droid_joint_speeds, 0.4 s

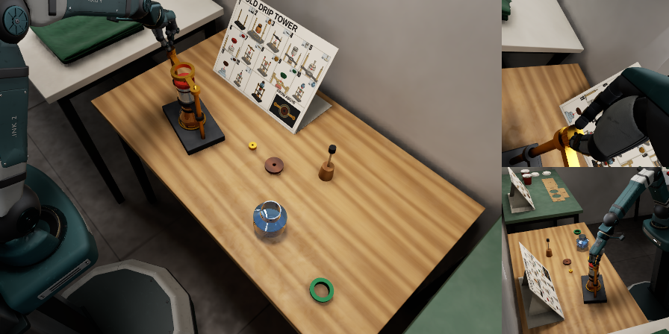R joints -25 27 96 18 -3, 617 271 268, 4 -2 -100, 89 45 2, 1, tips 11 34 124, 16 56 125, 6 44 74. Torso joints 588. Base. Camera 155 -549 966, 39 41 -82, 72 -69 0

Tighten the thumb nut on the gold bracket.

[0.07, -0.07, 0.19, -0.22, 1.06, 1.00, -0.001, 0.021, -0.005, 0.005, -0.026, -0.009, 0.000, 0.000, -0.007, 0.000, 0.000, 0.000, 0.000]
